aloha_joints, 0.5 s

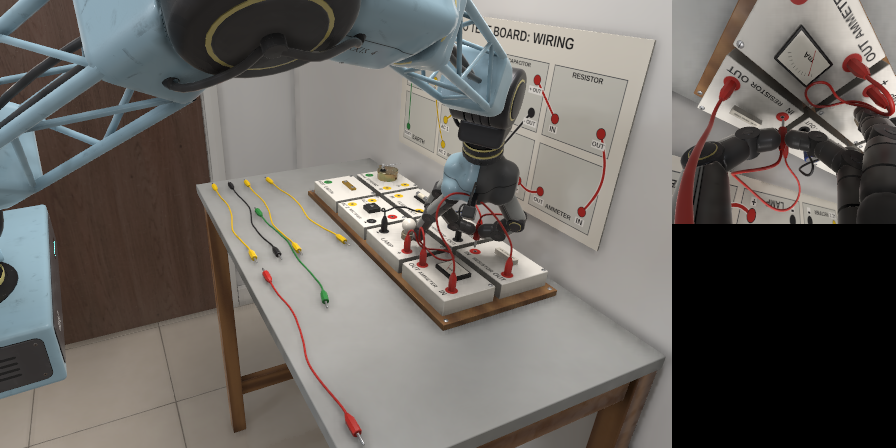R joints 52 58 66 96 126 -46 82, 824 -71 86, 28 22 -94, -60 80 1, 4, tips 0 -16 158, 30 95 176, 0 11 161, -30 94 176. Torso joints 479. Camera 241 -652 503, 42 79 -46, 89 -46 0
[0.913, 1.016, 1.158, 1.682, 2.196, -0.806, 1.427, 0.02, 0.000, -0.016, 0.158, 0.030, 0.095, 0.176, 0.000, 0.011, 0.161, -0.030, 0.094, 0.176, 0.479]

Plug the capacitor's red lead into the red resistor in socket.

[0.941, 1.025, 1.155, 1.724, 2.158, -0.711, 1.434, 0.00, 0.000, 0.002, 0.147, 0.030, 0.096, 0.175, 0.000, -0.017, 0.141, -0.030, 0.095, 0.176, 0.479]
